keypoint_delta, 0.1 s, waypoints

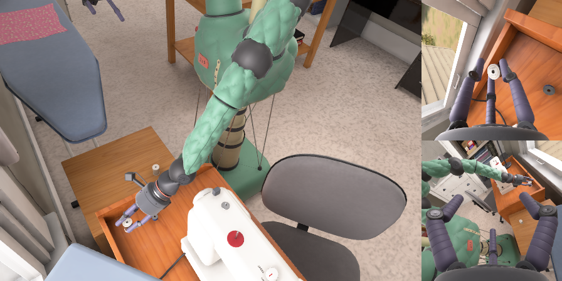R -262 424 869, 56 27 -79, -82 0 -58, 102. L -192 830 378, -67 66 -34, -9 38 92, 33. Camera 1629, 6 76 65, 100 -7 0

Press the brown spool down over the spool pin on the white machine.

R500500500500500501500500501 L511466513500494489498502511
